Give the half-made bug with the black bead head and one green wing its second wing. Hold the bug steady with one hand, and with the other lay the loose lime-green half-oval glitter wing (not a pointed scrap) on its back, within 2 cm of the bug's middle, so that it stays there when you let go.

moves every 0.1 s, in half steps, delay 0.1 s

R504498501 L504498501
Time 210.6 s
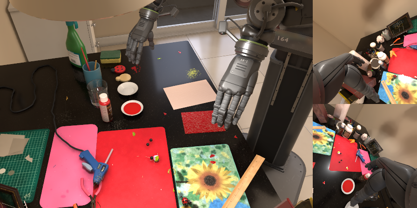C544 R487638461500600500446500416080t513490603i518589604m503590605r489590602l476588586e533541521 L535609364500600500554500584081t513510603i518411604m503410605r489410602l476412586e624554377

Rm500499500
Ri498500500m500484499r500491501l500498501
Ri496500500m500463488r500464495l502480506
Ri496500500m501453468r502447473l505455497
R502498501i497500500m502466463r502458456l506449473
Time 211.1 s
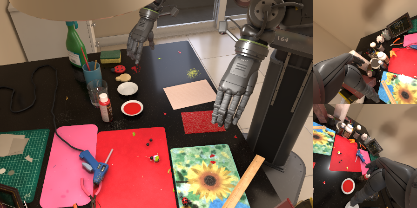C544 R487638461500600500446500416072t513490603i515589604m503561599r489564601l478574591e533541521 L535609364500600500554500584081t513510603i518411604m503410605r489410602l476412586e624554377

Rr502481463l503469461
Rl502491469
Rm500499495l500500489
Rm500500496r500501496l501500496
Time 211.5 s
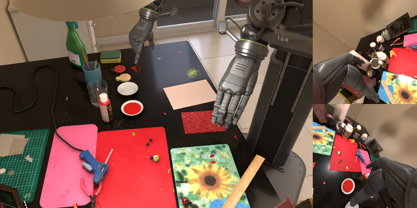C544 R487638461500600500446500416060t513489603i513589604m505537566r491533559l482533553e533541521 L535609364500600500554500584081t513510603i518411604m503410605r489410602l476412586e624554377

Rr500500498 Lm500501500
Li498500500m500516499r500509501l500502501
Rr500500499 Li497500500m500537488r500536496l502520506
Li496500500m501546468r502553473l505545497
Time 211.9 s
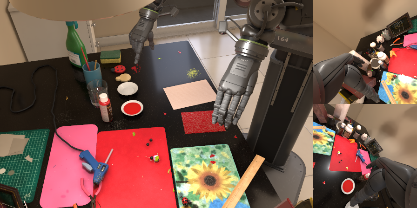C544 R487638461500600500446500416061t513489603i513589604m505537563r492533556l482532551e533541521 L535609364500600500554500584081t513510603i517411604m503421605r489416603l477414587e624554377

Li497500500m502534463r502543457l506551473
Lr502519463l503531461
Ll501509471
Lm500501495l500500487
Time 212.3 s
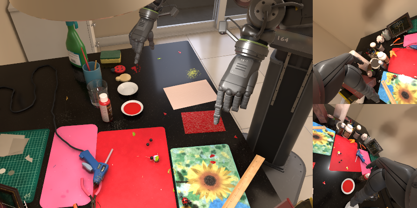C544 R487638461500600500446500416061t513489603i513589604m505537563r492533556l482532551e533541521 L535609364500600500554500584061t513511603i513411604m505463567r491467561l482468558e624554377

Lm500500496r500499496l501500495
R500500494500504500500t500506501i500495501 L501502503497504501500t500494501i500506501
R498504482500512500500t500509500i500490498 L498506506495512503500t500489501i500511501
R493510464500524500500t500511495i500488493 L494512511490522503500t500488501i500511501
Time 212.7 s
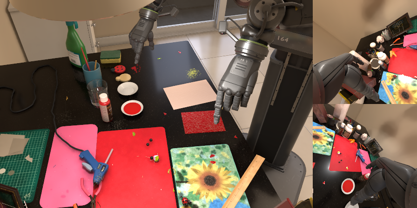C544 R487638461500600500445500416055t513493604i513585605m505537563r492533556l482532551e533541521 L535609365500600499555500584055t513507604i513415605m505463563r491466556l482468550e624554377

R488516447500534500500t500513488i500487486e474466377 L490516516486532504500t500488500i500512500
R484520434499542502500t500511487i500489489e472474359 L487520519481538506500t500488500i500513500
R482524428499546502500t501511491i501490494e470490370 L486522523479542506500t500488500i500512500
R482524428499548502500t501511496i501490499e468506390 L485524525478544507500t500493500i500506500r500500499
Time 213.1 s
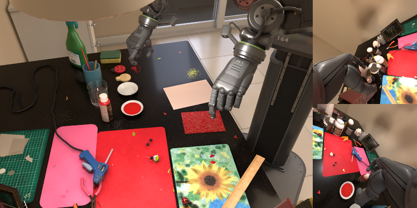C544 R484640452501600500431500428031t513509593i513568592m505537563r492533556l482532551e529536504 L533612367497600492568508573032t513491605i513432605m505463563r491466556l482468550e625554376

R481524430499548502500t501510499i501488500e467518411 L485524526478544507500t501478496i501520496m500500498r500500497l500499498
R481524430499548502500t501510500i501495500e465526423 L485524526478544507500t500499500i500502500m500500499r500500499l500499500
R483526431500550500500i501496500e465532429 L485524525477544505500t500498500i500503500
R483524427500550500500t499501499i501494498m500500499r500501499l500501499e466536432 L486524523479544506500t499507501i499492501m500500501r500500501l500500501
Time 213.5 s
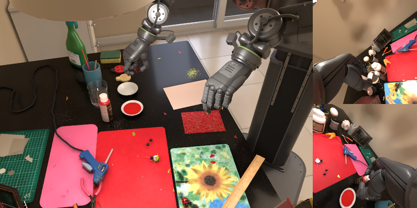C544 R481644442500600500416500445014t514520591i514557592m505537563r492533556l482532551e524537488 L530615370491598482581518556011t513477603i513445604m505463561r492466554l482467549e625555375

R483520425500550500500t499495500i500498500m501500500r500501500e467540434 L484526522479546506500r500500501
R484514429500544500500t500499500m500500501e471538442 L486526523479546506500e502534475
R487508439500536500500t500502499i500498499m500500501e476534452 L486526523478544507500t500501500e503540472
R491504457498524499500t501514495i502488494m500500498r500500498l500500499e484526467 L486524523478544507500e503540473
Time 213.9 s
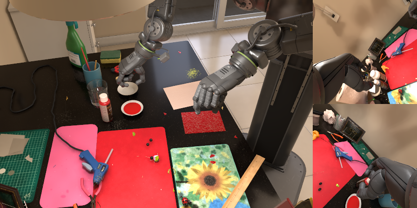C544 R477648429500600501404500472012t514521591i515555591m505536563r492534555l482533550e519543477 L527620373482595473592526528021t512484604i513437605m505463562r492466555l482467550e626557373

R498500476498514499500t501502500i500501500m500500499r500499500l500499500e489516482 L486524523478544507500
Ri499505502 L486524523479544506500
Rm500500501r500500501 L486524523479544506500
Rt500498501 L487524521479544506500
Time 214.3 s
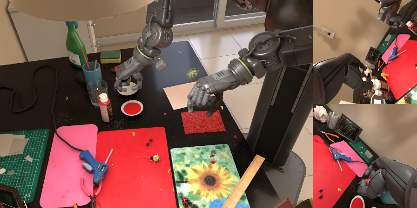C544 R476648425500600500402500480008t515525590i515554591m505536562r492533555l482532550e517545474 L524624377471590468595531502021t512484604i513437605m505463562r492466555l482467550e626563369

L485526520478546507500
L485526518478546507500
L487526521478544507500
L487526521479544506500
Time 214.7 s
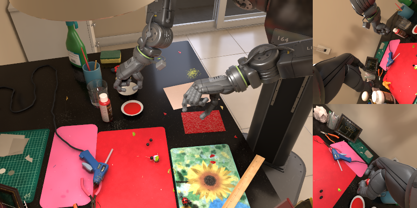C544 R476648425500600500402500480009t515524590i515555591m505536562r492534555l482532550e517546474 L520628380459585466591533475021t512484604i513437605m505463562r492466555l482467550e626568367

L487526521479544506500
L485526520479544506500
L487524521478544507500
L485524518478544507500
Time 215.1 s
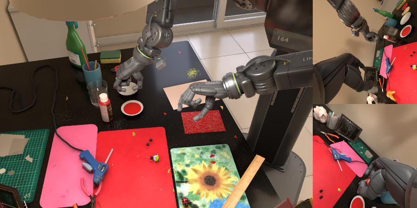C544 R476648425500600500402500480009t515524590i515555591m505536562r492534555l482532550e517546474 L517632383449579467581532450021t512484604i513437605m505463562r492466555l482467550e625573366

L485524518478544507500
L485526518477544505500
L485524518477544505500
L485524518479544506500
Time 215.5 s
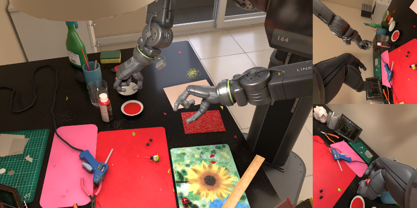C544 R476648425500600500402500480009t515524590i515555591m505536562r492534555l482532550e517546474 L514636386439574472565527429021t512484604i513437605m505463562r492466555l482467550e622578365

L485524518479544506500
L485526518479544506500
L485526518478544507500e473542512
L485520518478546507500e472542514
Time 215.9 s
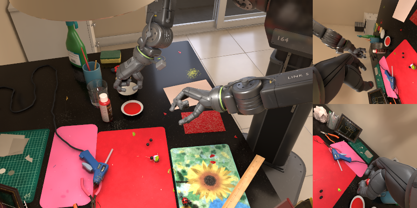C544 R476648425500600500402500480009t515524590i515555591m505536562r492534555l482532550e517546474 L511640389430569480544519412021t512484604i513437605m505463562r492466555l482467550e619582367

L485516518478546507500e471544516
L485510518479544506500e472536520
L485504518477544505500e469536523
L486502516479540506500e468532525
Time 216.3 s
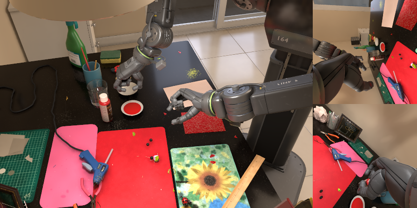C544 R476648425500600500402500480009t515524590i515555591m505536562r492534555l482532550e517546474 L508643392424564490520509403021t512484604i513437605m505463562r492466555l482467550e615588369

L489500513484532505500e471530522
L495500509489522502500e482520517
hold
L501498503
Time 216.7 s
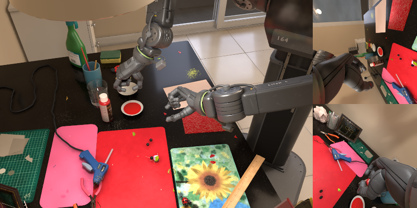C544 R476648425500600500402500480009t515524590i515555591m505536562r492534555l482532550e517546474 L506643394421562498504501400021t512484604i513437605m505463562r492466555l482467550e611593373

hold
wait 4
R504498501 L506496502
R506496502
hold
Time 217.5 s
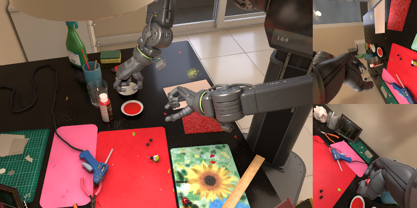C544 R476648425500600500402500480009t515524590i515555591m505536562r492534555l482532550e517545474 L506643395421562499502500400021t512484604i513437605m505463562r492466555l482467550e610593373

hold
hold
hold
R502502501 L504500501
R504510501e499516496 L504510501e497516501
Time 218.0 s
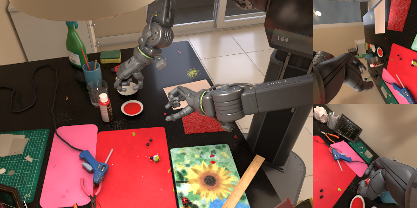C544 R476648425500600500402500480009t515524590i515555591m505536562r492534555l482532550e517545474 L506642395421562499502500400021t512484604i513437605m505463562r492466555l482467550e610593373

R504524501e499528496 L504522501e497530501
R504538501e499544496 L502538501e497546501
R502552501e497556497 L502552501e497556503
R502564501e493566496 L502566501e497566503
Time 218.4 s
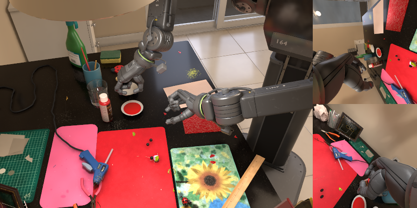C544 R476652425500600500402500480009t515524590i515555591m505536562r492534555l482532550e517549474 L506647395421562499502500400021t512484604i513437605m505463562r492466555l482467550e610596373

R502566501e493568496 L504568501e497568503
R504562501e495566496 L504562501e497566501
R504558501e497562497 L504558501e497562501
R504556501e497560497 L504556501e497560501
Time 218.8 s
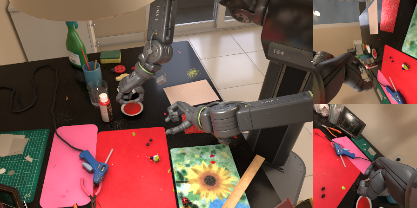C544 R476663425500600500402500480009t515524590i515555591m505536562r492534555l482532550e516559474 L506657395421562499502500400021t512484604i513437605m505463562r492466555l482467550e610606373

R504554501e499558496 L504552501e497558503
R502554501e499558496 L504552501e497558501
R502554501e499558496 L504554501e497560501
R502550501e501556498 L504552501e497558501
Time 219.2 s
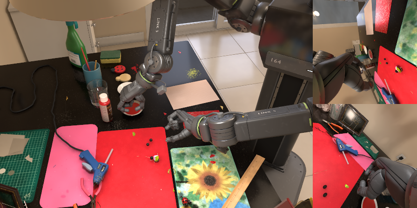C544 R476672425500600500402500480009t515524590i515555591m505536562r492534555l482532550e516568474 L506666395421562499502500400021t512484604i513437605m505463562r492466555l482467550e610615373

R504554501e499558497 L504554501e497560503
R504552501e499558497 L502552501e497558503
R504552501e499556496 L502552501e497556503
R502550501e499556496 L502550501e497556503
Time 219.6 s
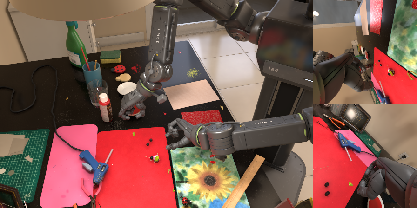C544 R476681425500600500402500480009t515524590i515555591m505536562r492534555l482532550e516577474 L506675395421562499502500400021t512484604i513437605m505463562r492466555l482467550e610624373

R502550501e501554496 L504550501e497556501
R502550501e501556496 L504550501e497556501
R502546501e505552497 L504546501e499554502
R502536501e507544498 L502536501e499544502
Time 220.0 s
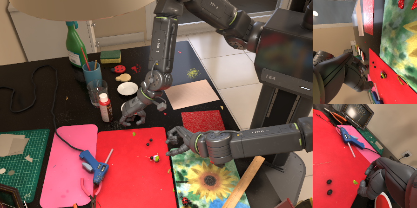C544 R476689425500600500402500480009t515524590i515555591m505536562r492534555l482532550e516585474 L506683395421562499502500400021t512484604i513437605m505463562r492466555l482467550e610633373

R502522501 L502522501
hold
L504502501
hold
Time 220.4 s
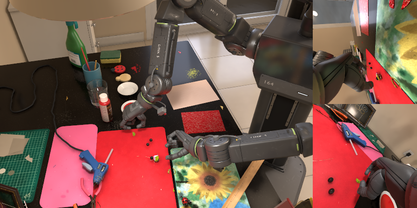C544 R476693425500600500402500480009t515524590i515555591m505536562r492534555l482532550e517590474 L506687395421562499502500400021t512484604i513437605m505463562r492466555l482467550e610638373

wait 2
R502508501e489514502
R501518503500498500500e480524508
R499528502e467538516
R497534503500498500500e463546521
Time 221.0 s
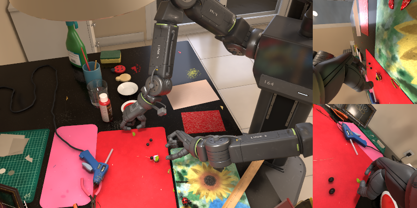C544 R476694425500600500402500480009t515524590i515555591m505536562r492534555l482532550e516591474 L506687395421562499502500400021t512484604i513437605m505463562r492466555l482467550e610638373

R499532502e463546521
R499528502e471540518
R502520501e476534515
R502514501e483526513
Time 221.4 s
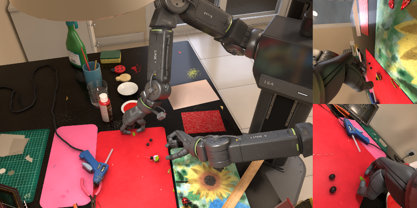C544 R475699425500600500402500479009t515524590i515555591m505536562r492534555l482532550e511598478 L506687395421562499502500400021t512484604i513437605m505463562r492466555l482467550e610638373

Re488520511
hold
Ri500500501
hold
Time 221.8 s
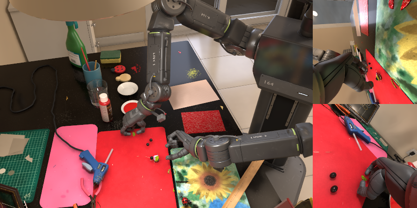C544 R475701425500600500402500479009t515524590i515555591m505536562r492534555l482532550e509601480 L506687395421562499502500400021t512484604i513437605m505463562r492466555l482467550e610638373

hold
R502502501
Re492512506
hold
hold
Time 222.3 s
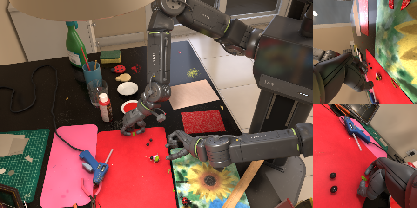C544 R475701425500600500402500479009t515524590i515555591m505536562r492534555l482532550e508602481 L506687395421562499502500400021t512484604i513437605m505463562r492466555l482467550e610638373

hold
hold
Rt500503500i500498501
Rt500505500i500496501
hold
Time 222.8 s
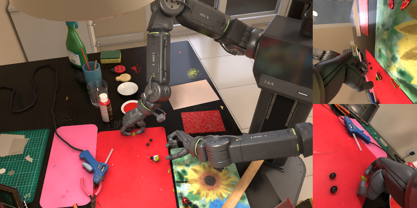C544 R475701425500600500402500479009t515524590i515554591m505536562r492534555l482532550e508602482 L506687395421562499502500400021t512484604i513437605m505463562r492466555l482467550e610638373

Ri501496501
Ri501496501
Rt500501500i501496500
Rt500502500i500496500
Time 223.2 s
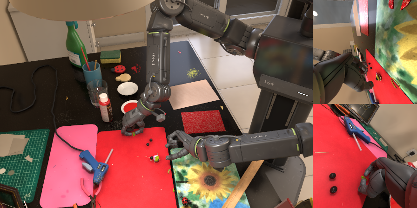C544 R475701425500600500402500479001t515529590i516549591m505536562r492534555l482532550e508602482 L506687395421562499502500400021t512484604i513437605m505463562r492466555l482467550e610638373

R504502501t500503500i500496500
Rt500500499i500499500
Rt500502499i500498499m500500498r500500498l500501499
R504504501m500500497l501500498
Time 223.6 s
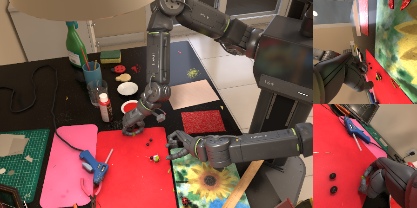C544 R475701425500600500402500479000t515529591i516547592m505536562r492534555l482532550e508602482 L506687395421562499502500400021t512484604i513437605m505463562r492466555l482467550e610638373

Rt500503499i500497499r500500497l501500498
Rm500500497l500500498
hold
Rm500500498r500501498l500501499
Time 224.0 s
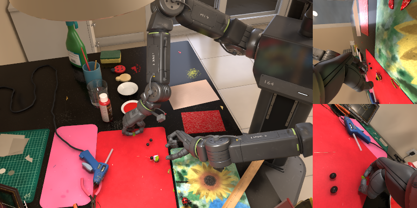C544 R475701425500600500402500479000t514529590i516547591m506537558r492534552l482533547e508603482 L506687395421562499502500400021t512484604i513437605m505463562r492466555l482467550e610638373

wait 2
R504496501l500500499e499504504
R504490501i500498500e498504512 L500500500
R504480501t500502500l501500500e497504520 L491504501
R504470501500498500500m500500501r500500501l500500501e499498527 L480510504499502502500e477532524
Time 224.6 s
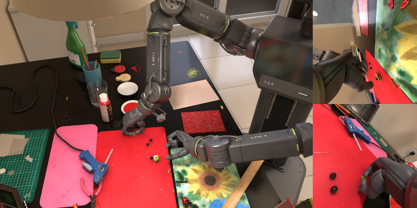C544 R475701425500600500402500479000t514529590i515547591m506537557r492535551l482534546e508603482 L506687395421562499502500400021t512484604i513437605m505463562r492466555l482467550e610638373

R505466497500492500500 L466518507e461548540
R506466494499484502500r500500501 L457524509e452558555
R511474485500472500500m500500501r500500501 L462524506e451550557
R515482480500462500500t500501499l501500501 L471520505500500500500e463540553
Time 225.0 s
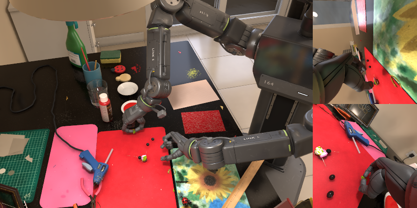C544 R476696424500600500403500475000t514529591i515547592m506536558r492535552l482534547e508602486 L501690396421561500500500400021t512484604i513437605m505463562r492466555l482467550e606644378

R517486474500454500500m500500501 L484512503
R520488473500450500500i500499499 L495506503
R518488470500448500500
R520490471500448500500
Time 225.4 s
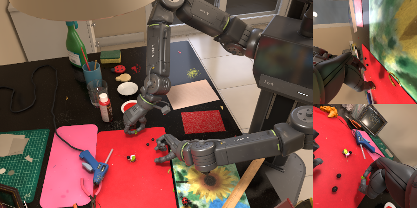C544 R478694421500600500411500454000t514529591i515547592m506536559r492535552l482534547e509601488 L497693396421561500500500400021t512484604i513437605m505463562r492466555l482467550e601649384

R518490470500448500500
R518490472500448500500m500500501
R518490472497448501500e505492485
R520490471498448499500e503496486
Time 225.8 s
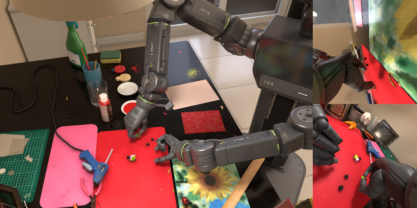C544 R480693416500600501428501431000t514529591i515547591m506536559r492535552l482534547e510599488 L497693396421561500500500400021t512484604i513437605m505463562r492466555l482467550e601649384

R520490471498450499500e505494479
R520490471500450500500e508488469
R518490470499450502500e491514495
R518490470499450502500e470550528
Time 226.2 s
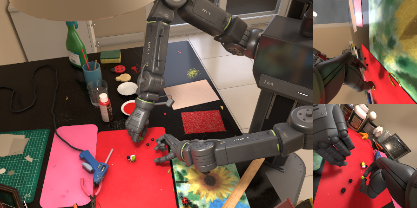C544 R483692411500600501450501413000t514529590i515547591m506536560r492535552l482534547e511598485 L497693396421561500500500400021t512484604i513437605m505463562r492466555l482467550e601649384

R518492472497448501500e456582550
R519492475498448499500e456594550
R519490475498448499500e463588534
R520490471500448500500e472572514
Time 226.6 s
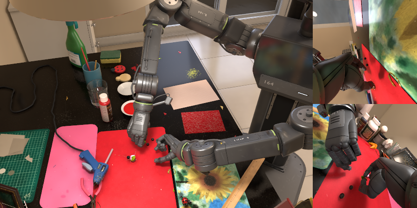C544 R485690406500600500475500403000t514529590i515547591m506536560r492535552l482534547e506606490 L497693396421561499500500400021t512484604i513437605m505463562r492466555l482467550e601649384

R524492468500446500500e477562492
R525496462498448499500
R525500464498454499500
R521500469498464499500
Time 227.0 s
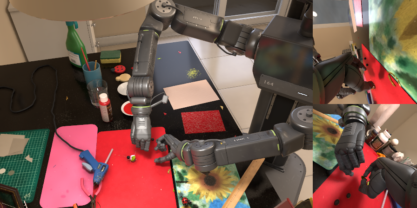C544 R488689401500600501504501400000t514529590i515547591m506536560r492535552l482534547e502617490 L497693396421561499501500400021t512484604i513437605m505463562r492466555l482467550e601649384

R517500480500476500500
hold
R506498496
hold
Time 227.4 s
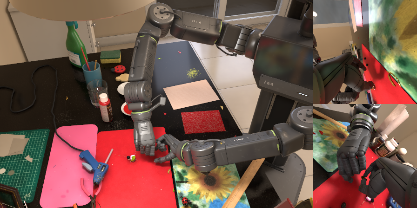C544 R491690397500600500520500402000t514529590i515547591m506536560r492535552l482534547e501620487 L497693396421561500500500400021t512484604i513437605m505463562r492466555l482467550e601649384

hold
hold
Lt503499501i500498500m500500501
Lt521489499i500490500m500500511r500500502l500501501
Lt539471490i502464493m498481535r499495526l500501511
